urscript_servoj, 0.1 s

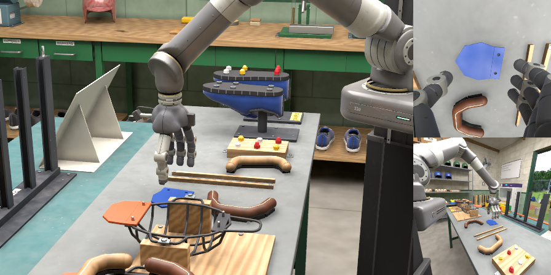R joints 17 51 -38 98 26 53 69, 463 -401 91, -2 -1 -100, -91 -41 2, 103, tips 0 -65 176, 30 62 178, 0 62 178, -30 62 178. Torso joints 816. Base. Camera 1663 795 746, -71 -63 -32, -67 75 0
servoj([0.2911, 0.8905, -0.6568, 1.7092, 0.4507, 0.9316, 1.1997])
rq_move(82)
set_thumb([0.000, -0.065, 0.176])
set_index([0.030, 0.062, 0.178])
set_middle([0.000, 0.062, 0.178])
set_ring([-0.030, 0.062, 0.178])
set_torso([0.816])
set_base([0.000, 0.000, 0.0000])

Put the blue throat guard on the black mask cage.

servoj([0.2916, 0.9105, -0.6562, 1.7052, 0.4734, 0.9227, 1.2252])
rq_move(80)
set_thumb([0.000, -0.064, 0.176])
set_middle([0.000, 0.063, 0.178])
set_base([0.000, 0.000, -0.0001])
